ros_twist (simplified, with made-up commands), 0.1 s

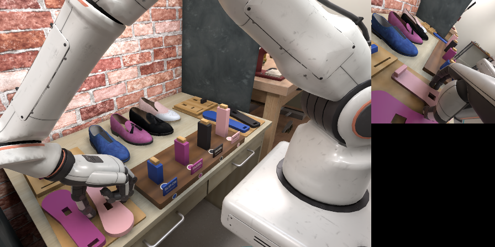R 466 292 27, 1 1 -100, -5 -100 -1, 64, tips 21 24 177, 34 108 178, 9 109 178, -14 57 94, -30 55 84. Base. Camera 28 453 495, 60 -64 -48, -73 -68 0

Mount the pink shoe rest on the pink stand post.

twist: {linear: {x: 0.000, y: 0.000, z: 0.000}, angular: {x: 0.00, y: 0.00, z: 0.00}}
gripper: {position: 0.062}
thumb: {thumb_x: 0.002, thumb_y: 0.025, thumb_z: 0.000}
index: {index_x: 0.000, index_y: -0.035, index_z: 0.000}
middle: {middle_x: 0.000, middle_y: -0.020, middle_z: 0.000}
ring: {ring_x: 0.000, ring_y: 0.000, ring_z: 0.000}
little: {little_x: 0.000, little_y: 0.000, little_z: 0.000}
cmd_vel: {linear: {x: 0.000, y: 0.000}, angular: {z: 0.00}}
